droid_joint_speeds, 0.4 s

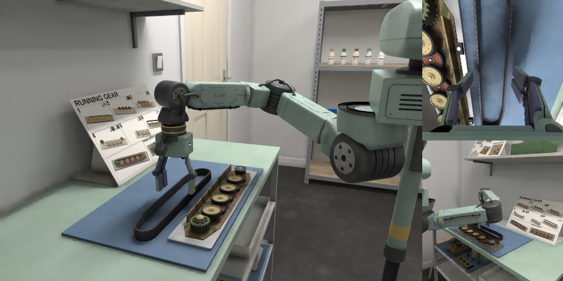R joints 53 101 -80 112 -76 95 -30, 672 35 57, 0 0 -100, 100 1 0, 77. Torso joints 618. Base. Camera 302 706 417, 35 -89 -29, -93 -37 -1

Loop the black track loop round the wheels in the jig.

[0.00, -0.03, -0.04, 0.02, -0.04, -0.03, 0.01, 0.55, 0.000, 0.000, 0.000, 0.000]
